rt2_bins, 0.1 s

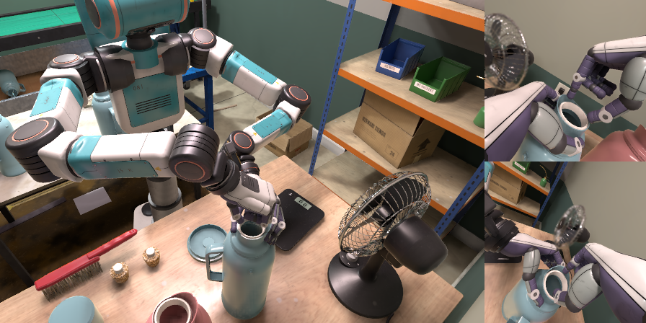R 630 -5 348, 0 0 -100, 47 88 0, 16, tips 15 23 122, 15 72 123, 6 36 87, -9 32 79, -18 32 70. L 635 0 299, 57 -73 -37, -79 -62 -1, 60, tips 17 -5 123, 21 -77 123, 4 -83 123, -13 -89 119, -28 -91 103. Camera 957 -267 881, -61 43 -67, 55 84 3

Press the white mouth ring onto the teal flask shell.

0 128 128 128 128 128 128 209 128 128 128 128 128 128 128 128 128 128 128 128 128 128 128 128 128 128 128 128 128 89 128 128 128 128 128 128 128 128 128 128 128 128 128 128 128
